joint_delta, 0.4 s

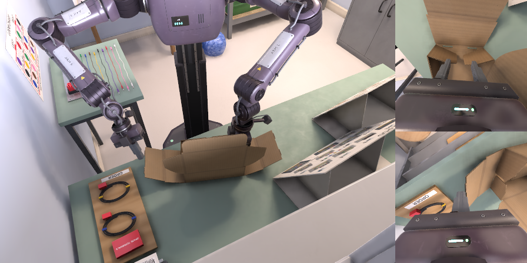R joints 71 72 -98 109 -38 -11 123, 491 -259 926, 38 28 -88, 2 95 31, 0. L joints 92 27 -115 84 -60 5 57, 527 108 932, 4 -11 -99, 100 -3 4, 50. Torso joints 826. Base. Camera 1094 -67 1764, -63 4 -78, 13 99 -6

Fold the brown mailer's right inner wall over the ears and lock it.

R489493497493514491503501 L489494494489507498497501 B500500500
